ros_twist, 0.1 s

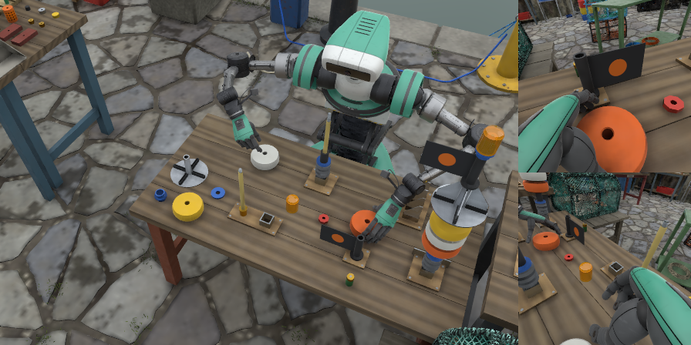R 531 -244 182, -24 43 -87, 87 50 0, 26, tips 15 19 124, 15 75 125, 7 44 74, -10 40 66, -21 39 59. L 600 233 42, 0 -48 -88, -100 -1 1, 96, tips 15 26 115, 21 -121 114, 4 -121 117, -12 -122 113, -28 -116 93. Base. Camera 1692 352 1523, -58 -30 -76, -44 90 -2

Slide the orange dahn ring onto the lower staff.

right_twist: {linear: {x: 0.000, y: 0.000, z: 0.000}, angular: {x: 0.00, y: 0.00, z: 0.00}}
right_gripper: {position: 0.025}
right_thumb: {thumb_x: 0.000, thumb_y: 0.000, thumb_z: 0.000}
right_index: {index_x: 0.000, index_y: 0.000, index_z: 0.000}
right_middle: {middle_x: 0.000, middle_y: 0.000, middle_z: 0.000}
right_ring: {ring_x: 0.000, ring_y: 0.000, ring_z: 0.000}
right_little: {little_x: 0.000, little_y: 0.000, little_z: 0.000}
left_twist: {linear: {x: -0.004, y: -0.028, z: -0.047}, angular: {x: 0.00, y: 0.00, z: 0.00}}
left_gripper: {position: 0.096}
left_thumb: {thumb_x: 0.000, thumb_y: 0.000, thumb_z: 0.000}
left_index: {index_x: 0.000, index_y: 0.023, index_z: 0.013}
left_middle: {middle_x: 0.000, middle_y: 0.028, middle_z: 0.016}
left_ring: {ring_x: 0.000, ring_y: 0.025, ring_z: 0.016}
left_little: {little_x: 0.002, little_y: 0.027, little_z: 0.016}
cmd_vel: {linear: {x: 0.000, y: 0.000}, angular: {z: 0.00}}
